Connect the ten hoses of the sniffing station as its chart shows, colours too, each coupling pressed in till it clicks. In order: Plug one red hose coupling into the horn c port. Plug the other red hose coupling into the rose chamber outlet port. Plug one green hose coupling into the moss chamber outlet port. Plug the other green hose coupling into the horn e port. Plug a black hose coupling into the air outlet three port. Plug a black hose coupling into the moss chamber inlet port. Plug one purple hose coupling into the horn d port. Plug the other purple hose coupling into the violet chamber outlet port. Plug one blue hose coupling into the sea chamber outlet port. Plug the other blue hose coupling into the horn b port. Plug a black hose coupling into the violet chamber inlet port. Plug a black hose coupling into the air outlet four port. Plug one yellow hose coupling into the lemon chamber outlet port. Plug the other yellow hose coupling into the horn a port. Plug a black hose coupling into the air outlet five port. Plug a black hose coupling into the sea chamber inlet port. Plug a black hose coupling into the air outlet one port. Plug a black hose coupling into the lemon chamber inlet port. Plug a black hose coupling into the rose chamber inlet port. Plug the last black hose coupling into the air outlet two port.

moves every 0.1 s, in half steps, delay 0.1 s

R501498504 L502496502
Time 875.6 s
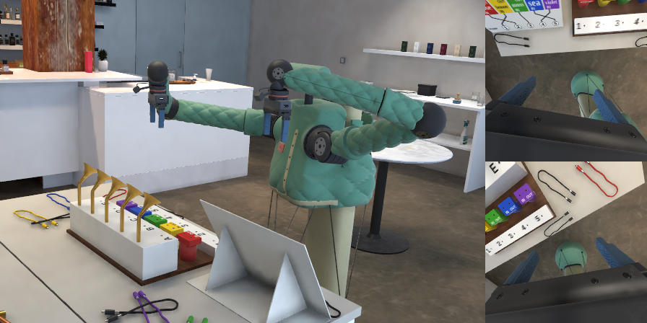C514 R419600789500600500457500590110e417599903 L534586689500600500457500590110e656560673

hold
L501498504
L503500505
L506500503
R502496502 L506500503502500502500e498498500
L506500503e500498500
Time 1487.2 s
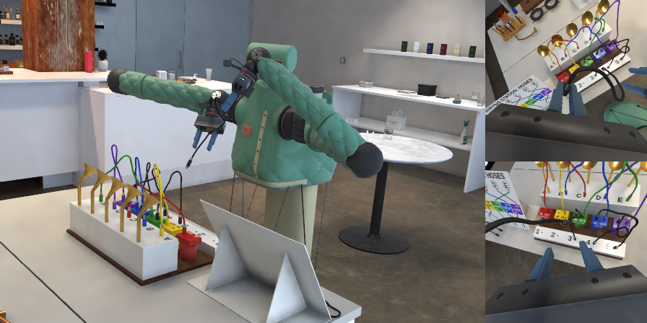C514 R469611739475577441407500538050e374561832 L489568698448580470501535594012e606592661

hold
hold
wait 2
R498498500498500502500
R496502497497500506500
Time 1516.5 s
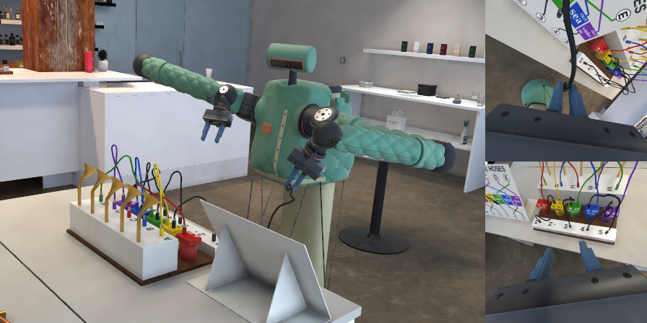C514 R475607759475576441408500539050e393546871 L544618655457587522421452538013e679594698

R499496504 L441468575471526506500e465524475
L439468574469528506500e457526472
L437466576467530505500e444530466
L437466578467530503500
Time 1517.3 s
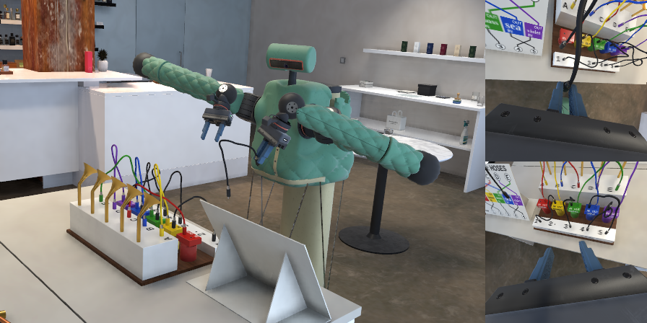C514 R475606760475577441408500538050e393546872 L519605685455589499448475582013e660603686

L439466574468528498500
L441466573470528498500e390512464
L441466573470528496500
L444464569471526494500
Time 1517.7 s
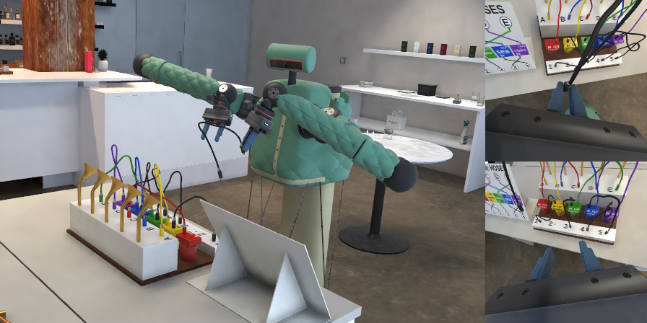C514 R475606760475577441408500538050e393545872 L506599699455589488466496594013e639607678

L442464569471526494500
L444462567471526494500e386478480
L449464560475522494500e413448486
L456466552477520495500e433432491
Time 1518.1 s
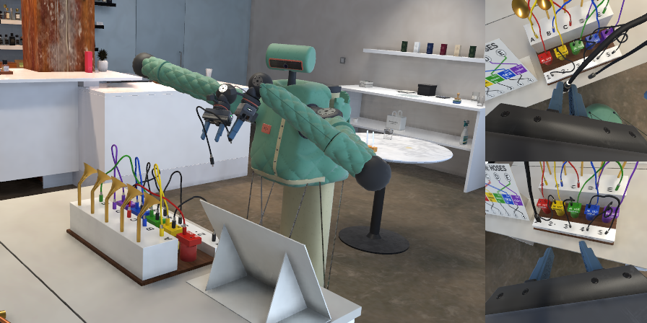C514 R475607760475577441408500538050e393545871 L495592713456587478484517597013e615605673

L463470545480518495500e446436495
Re496510499 L473476535486512496500e462446497
L476480527488510496500e470450500
L483486520492508499500e480468501
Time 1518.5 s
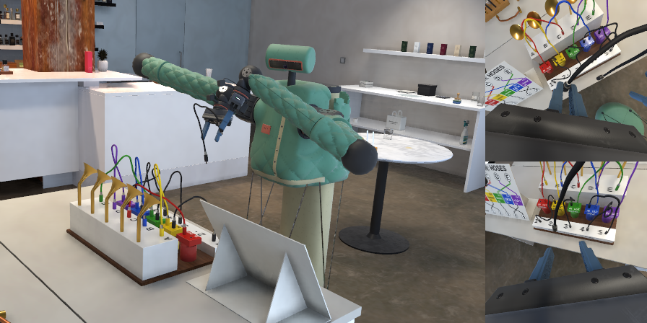C514 R475606760475577441408500538050e393545871 L487587721456585471497531595013e604591672

L490490515496506499500
L497492510498502500500
hold
hold
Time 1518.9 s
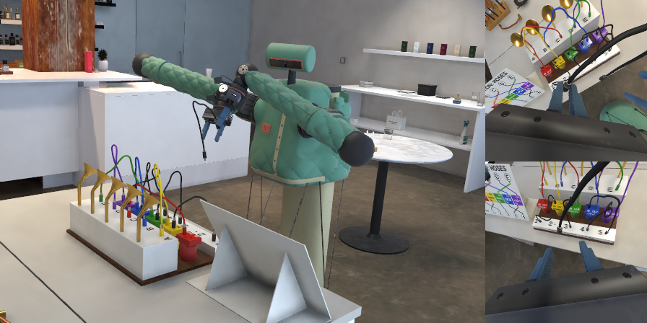C514 R475607760475577441408500538050e393545871 L484585724456584469501535594013e601586672

hold
hold
hold
hold
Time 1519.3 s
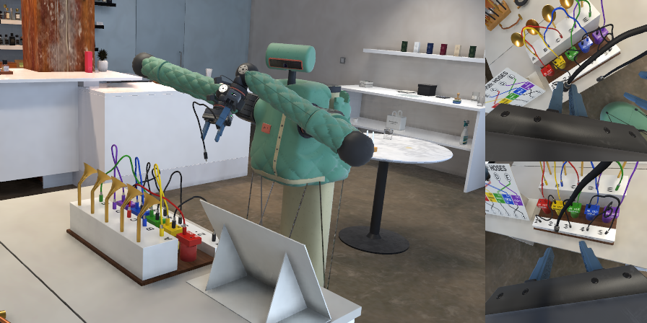C514 R475606760475577441408500538050e393545871 L484585724456584469501535594013e601586672

hold
hold
hold
hold
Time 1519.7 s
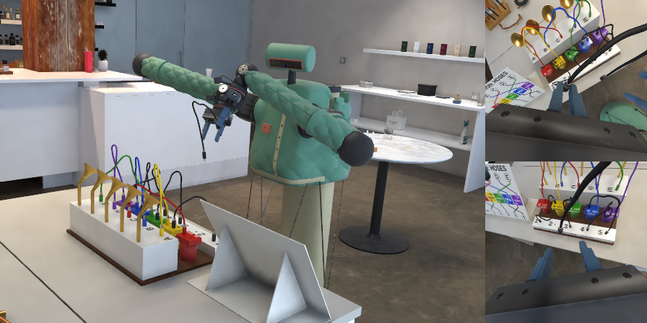C514 R475606760475577441408500538050e393545871 L484585724456584469501535594013e601586672

hold
hold
hold
hold
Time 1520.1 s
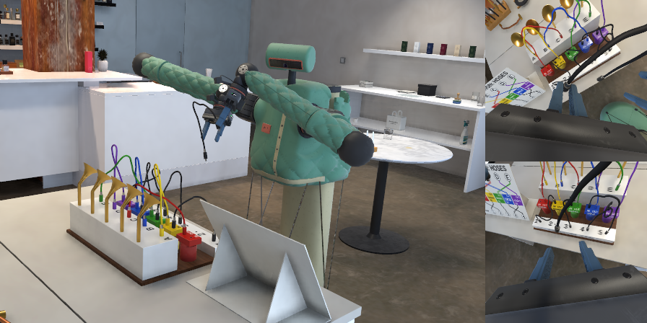C514 R475606760475577441408500538050e393545871 L484585724456584469501535594013e601586672

hold
hold
hold
R502502500496500497500
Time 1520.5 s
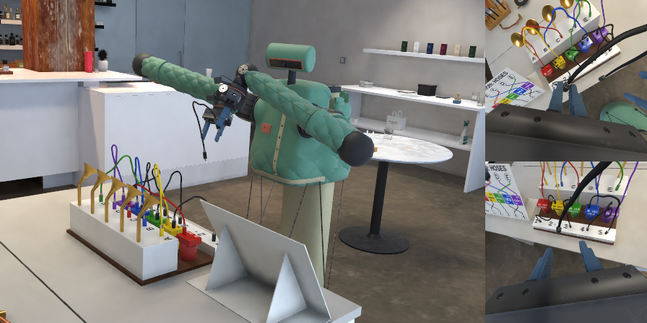C514 R475606760475577441408500538050e393545871 L484585724456584469501535594013e601586672

R501506494493500495500
R501514490489500492500
R500520484486502488500
R501528476480502485500
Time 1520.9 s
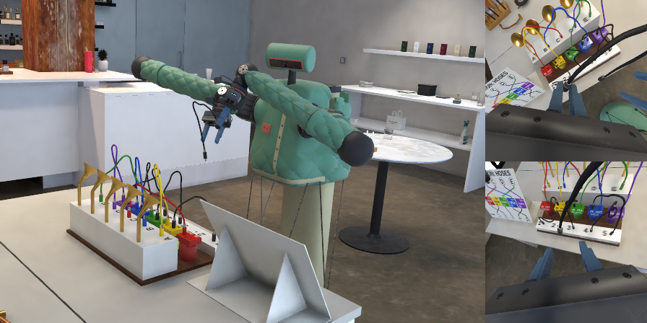C514 R476609758478574437408506538050e392549871 L484585724456584469501535594013e601586672

R500532470476502483500
R498532467478502483500
R495528465482502485500e486568498
R493518463487500492500e493544493
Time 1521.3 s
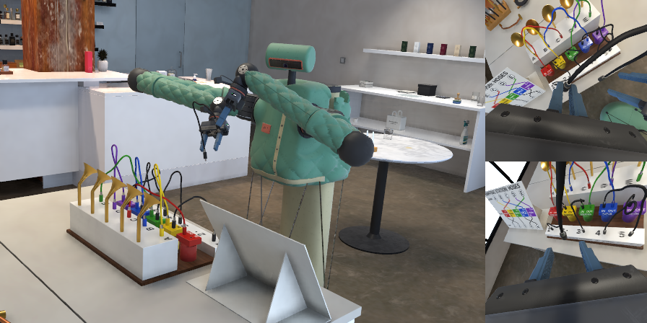C514 R475616751485566427410522538050e388563871 L484585724456584469501535594013e601586672

R491512464490500497500
R490506470
R491502481
R492498487 L499496504
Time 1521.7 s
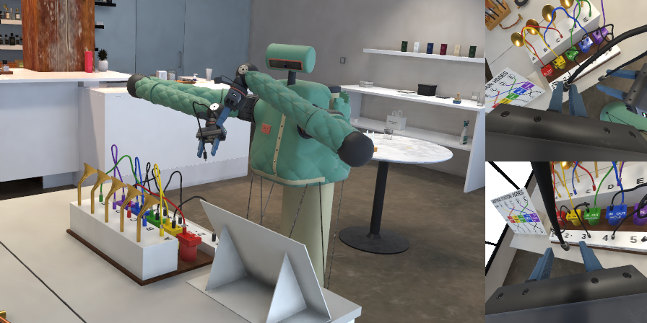C514 R473619744487563423411527537050e387569869 L484585724456584469501535594013e601586672

R495498493
R498498498
hold
hold
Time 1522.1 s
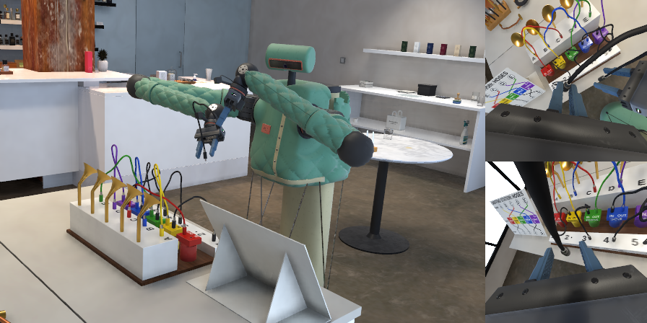C514 R472619742487563423411527537050e388570868 L484585724456584469501535594013e601586672

hold
R501496504500500500460
R499496504500500500460
R500496502500500500460
R500498502500500500460
R502498502500500500476
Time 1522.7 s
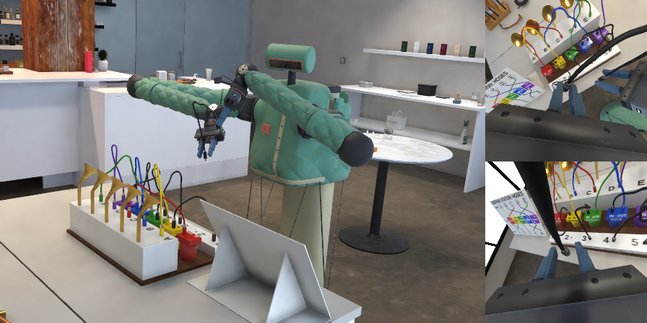C514 R472619742487563423411527537024e388569868 L484585724456584469501535594013e601586672

hold
hold
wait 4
R500498500 L500504498
R499502496 L499512490502498502500
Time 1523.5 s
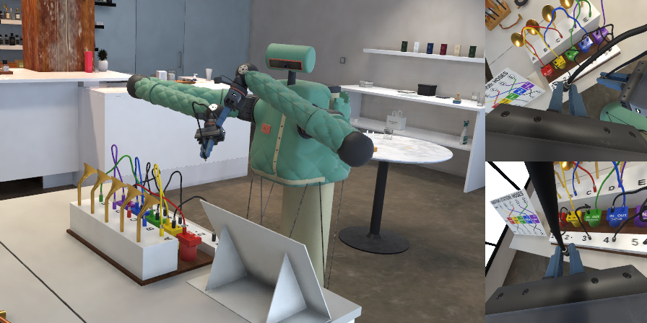C514 R472619741487563423411527537013e388569868 L484585724456584469501535594013e601586672

R499506490502498502500 L499526476503496506500
R498508484504498503500 L499540464505492509500
R497510475505498505500 L499554449506490513500
R496514469505498507500 L498564439506490515500
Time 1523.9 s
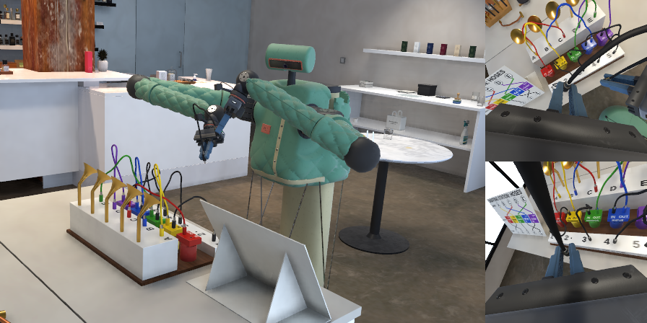C514 R472621738487564424410525537013e388570865 L484592717454583469496532595013e607590672

R497516465505498507500 L499570433506490515500
R497518465505498507500 L499574433508488515500
R495516467507496507500 L497574433510488516500
R494516469507496505500 L497574433510488516500
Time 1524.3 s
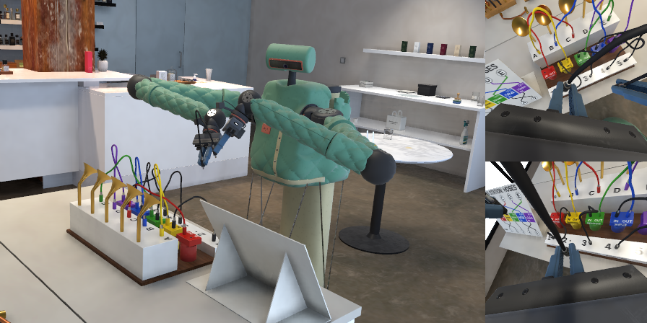C514 R471625731485567427409519536012e390569859 L483608703448580470485526595013e621600674

R497514467505498505500 L497572433508488517500e558534516
R495518465505498507500 L499572433508488517500e556526516
R497518465505496507500e516496460 L499568435508490515500e546526515
R495518465507496507500e516500460 L499568435510490514500
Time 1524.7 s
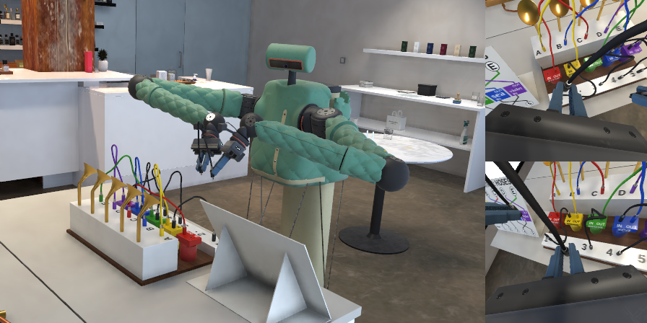C514 R470629723483569430407513535012e392569852 L483623688441575470474518595013e634606677

R497514465505498507500e516500460 L499568437510490516500
R495516467505498505500 L497570435510490516500
R495514467505496505500 L493570434510490516500
R495514465507496507500 L487568438508492513500
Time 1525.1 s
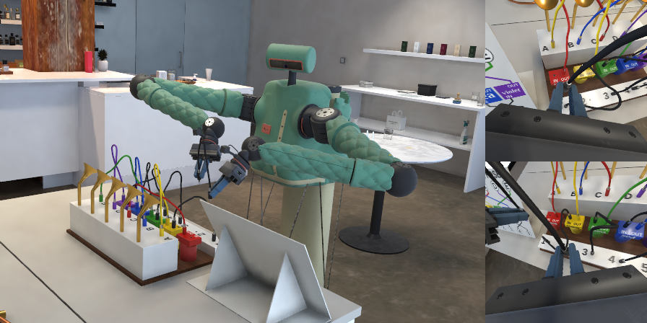C514 R469633715482572433406508533012e396567844 L482638674436571472467507594013e642611680

R497516465507498507500 L477562446507494511500
R497516467505498505500 L470556457505496507500
R496512473503498505500 L460550468503496505500
R497508481503498505500 L457542476
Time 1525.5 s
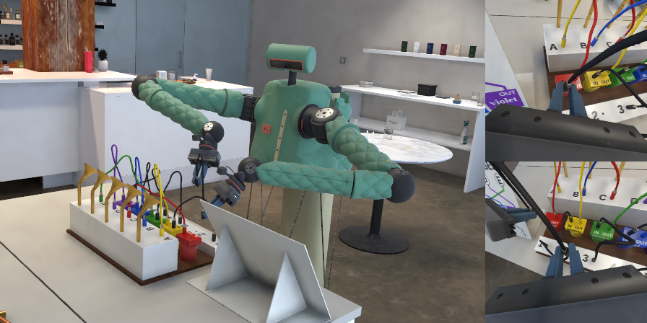C514 R468637707480574436405502531012e399567837 L477652663432568473463500593013e641617681

R498504488502498502500 L462532485
R501502494502498500500 L471526490
R502498498 L480516497
L490508499
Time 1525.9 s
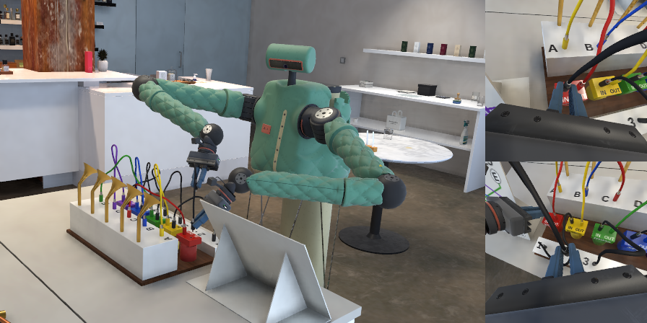C514 R468639705480575437405500530012e400567834 L470659660432568472462500593013e634622680

L496502501
hold
hold
hold
hold
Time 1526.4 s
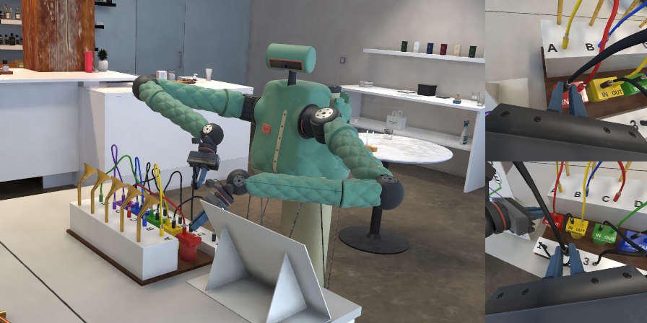C514 R468638704480575437405500530012e401567834 L469660659432568472462500593013e633623680

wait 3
L500498502
L500502502
L500506502
L502506502
L502506502
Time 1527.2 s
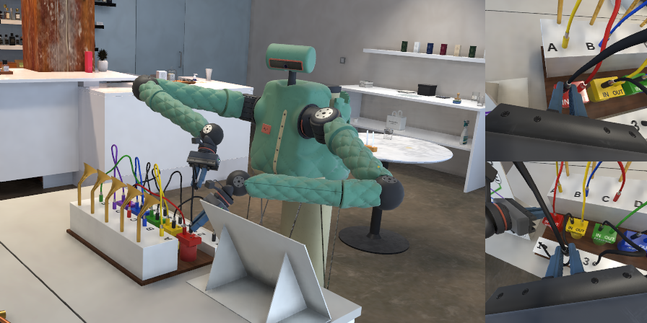C514 R468638704480575437405500530012e401567834 L469661659432568472462500593013e633624680

L500506502
L500506502
L500506502
L501508504
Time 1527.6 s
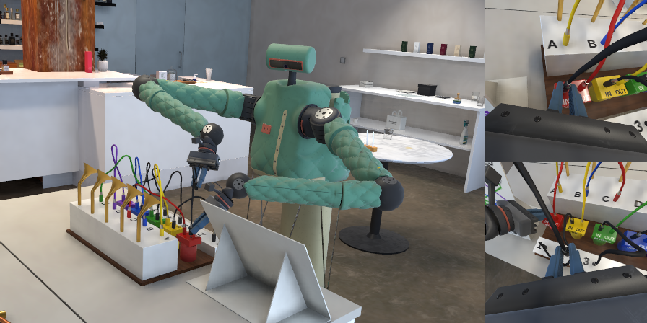C514 R468638704480575437405500530012e401567834 L469663659432568472462500593013e633624680

L499508504
L500512502500500500500
L500512502
L500514502
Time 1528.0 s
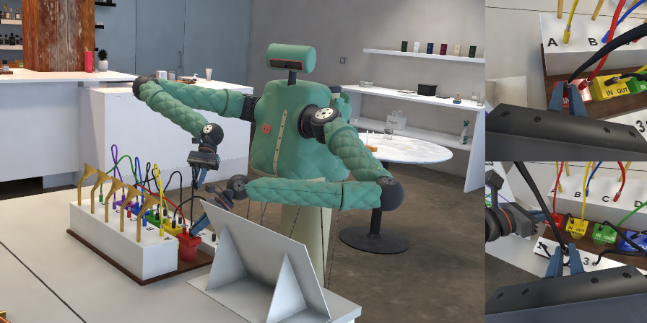C514 R468638704480575437405500530012e401567834 L469665659432567472462500593012e633625680

L500518502
L500514502
L500504502
L500498502
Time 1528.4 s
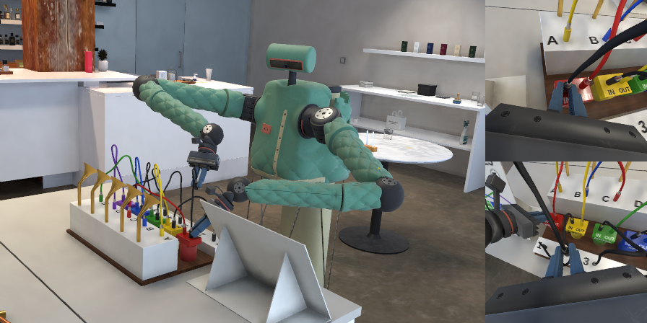C514 R468638704480575437405500530012e401567834 L469666659431567472462500593012e633626680

L500494502
R499496504
L500496502
hold
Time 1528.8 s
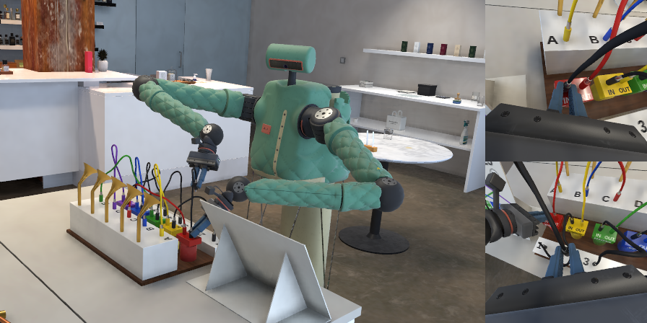C514 R468639704480575437405500530012e401567834 L469666659432568472462500593012e633625680

hold
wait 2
L500496502500500500514
L500496502500500500511
L501494504
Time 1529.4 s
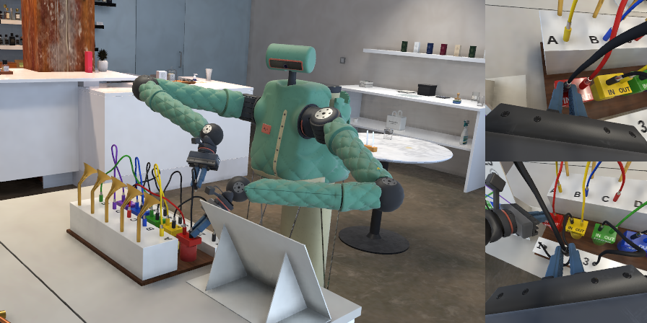C514 R468638704480575437405500530012e401567834 L469666659432568472462500593016e633625680

R505498507 L505486507
R509498511 L511474508
R518500519 L517462510
R525504526 L522454513
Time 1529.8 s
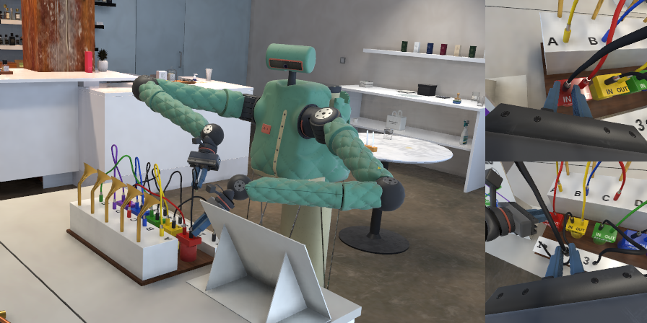C514 R469639705480575437405500530012e401567834 L470664660432568472462500593023e634624680

R534512533 L532448517
R535520535 L542446518
R534528533 L554448522
R528538530500502500500 L563452523
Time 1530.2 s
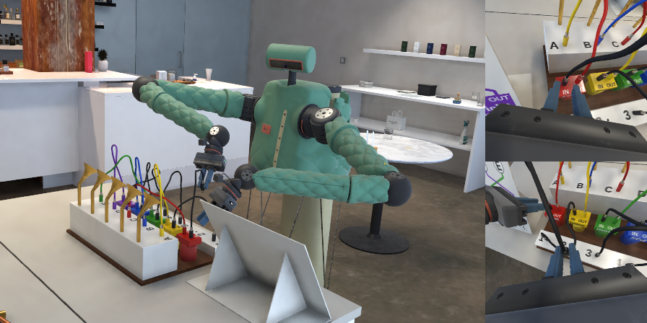C514 R475641711480575437405500530012e401569834 L476654662432568472462500593023e640619681

R519548521500508502500 L576460523
R507556507500512502500 L586466522
R495556491500516500500 L592472519
R485552478500518500500 L599476516
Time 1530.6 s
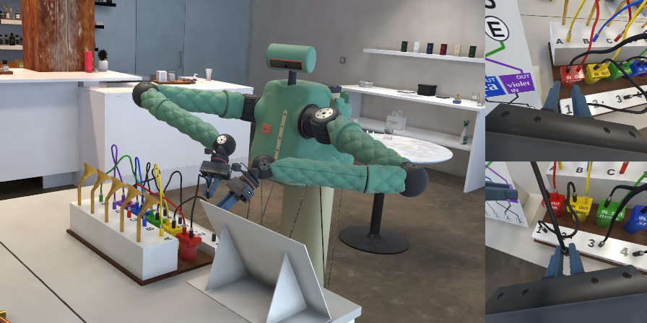C514 R479651714477575438406499534012e401575830 L492646667432568472462500593023e655611685

R476550466500516502500 L601480514
R472550458498514502500 L603482514500500500500
R474544458 L589484514
R476540458498504500500 L571486512
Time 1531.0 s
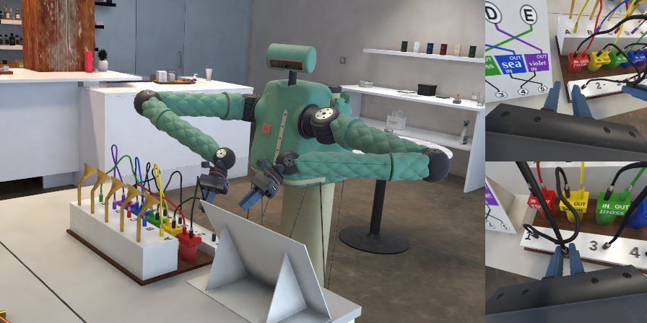C514 R474663707470575441411499545012e404583824 L512643669432568472462500592023e675599695

R480532467 L547490509
R485524476 L527494506
R490514486 L514496504
R493508493500500500500 L506496503
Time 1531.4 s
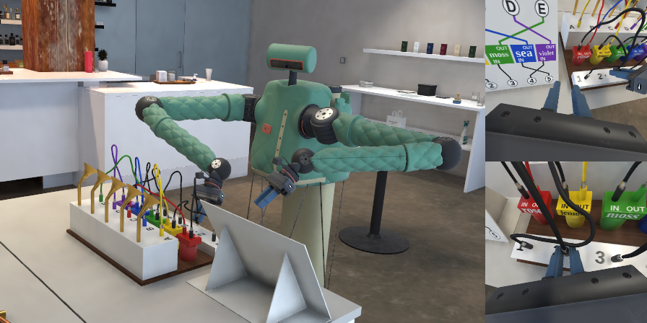C514 R470670700469575441412499547012e406589821 L523641671432568472462500593023e685591702

R498502498
hold
hold
hold
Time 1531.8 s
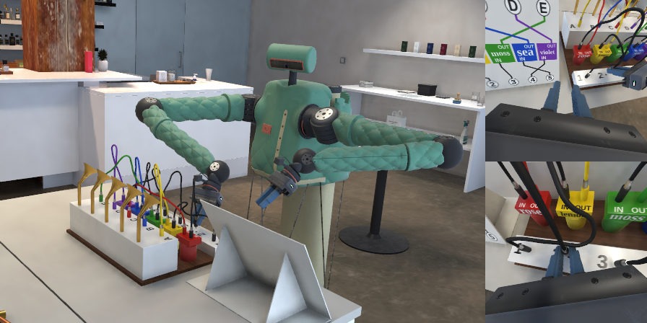C514 R470672698469575442411499546012e407590820 L524641671432568472462500593023e686590703

R501498504
R501502504498500500500 L500496502
R501506504496500501500
R501508504
R503508505
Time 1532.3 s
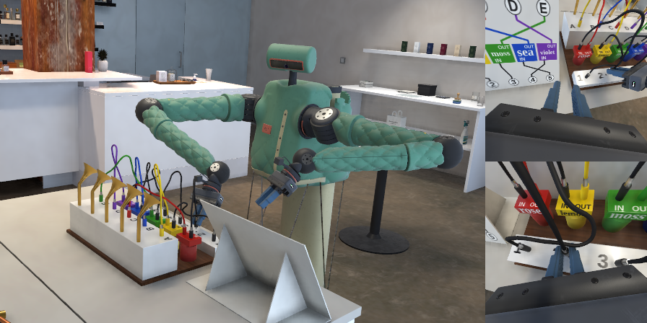C514 R470673699468574441412500547012e406591820 L524641670432568472462500593023e686590703

R502506502
R502506502
R500506502
R499508504
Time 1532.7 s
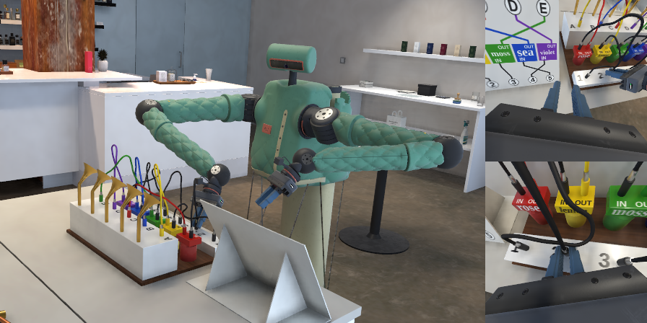C514 R470675699468574440411499547012e407592820 L524641670432568472462500593023e686590703

R500510502498500500500
R500512500
R500512500
R500514500
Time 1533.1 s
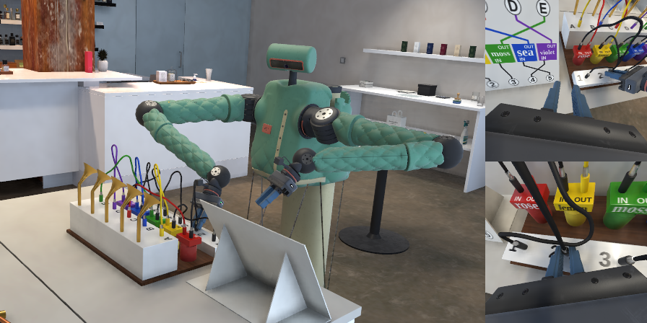C514 R470676699468573440412500547012e407593820 L524641671432568472462500593023e686590703

R500518500
hold
R500506500
R500500500
R500496500
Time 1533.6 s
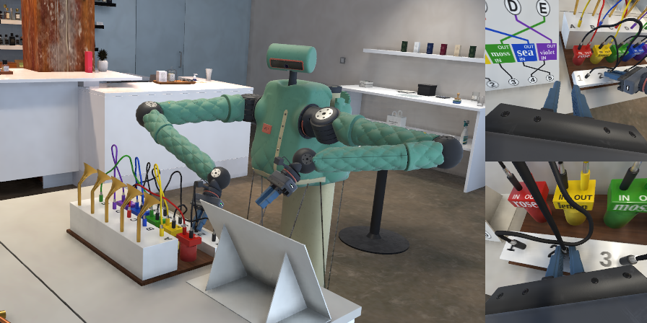C514 R470677699468573440412499547012e407594820 L524641671432568472462500593023e686591703

hold
R500498500
hold
hold
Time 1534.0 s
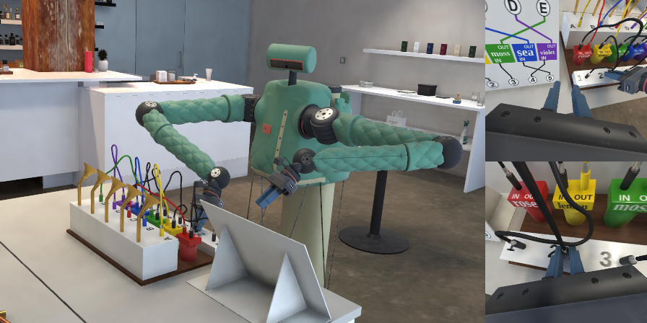C514 R470677699468574440412499547012e407594820 L524641670432568472462500593023e686591703

hold
hold
R500498500498500500514
R500498500498500500510
R502494502
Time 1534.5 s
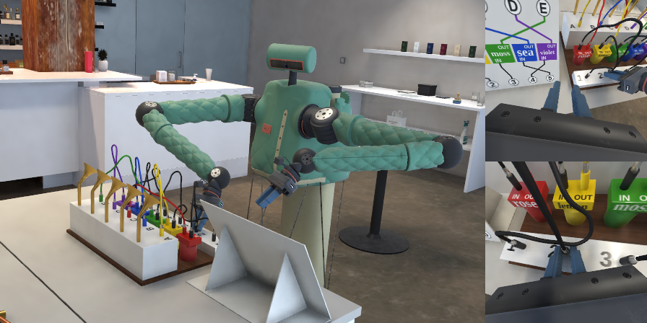C514 R470677699468573440412500547026e407594820 L524641670432568472462500593023e686590703

R503486506
R505476511e503482494
R508464517e500476500
R509454521e497478504
